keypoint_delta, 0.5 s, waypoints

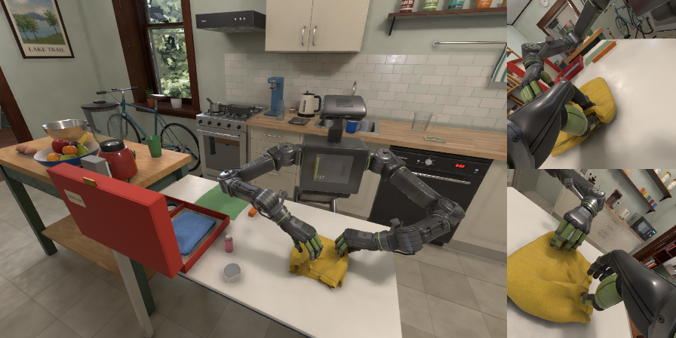R 190 596 566, 24 96 -13, 84 -27 -46, 36, tips 15 21 125, 21 72 126, 4 72 125, -13 73 122, -28 75 110. L 332 642 614, -33 93 17, 81 37 -44, 2, tips 15 -35 124, 21 -52 126, 6 -52 126, -13 -45 120, -28 -49 109. Base. Camera 1469, 0 45 89, 100 -1 0

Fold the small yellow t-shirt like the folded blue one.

R511480497481500510483509509t500500500i500500500r499500500l500500500 L500500500496499502504502498t506457475i496528484m498514491r501503498l500499500 B500500500
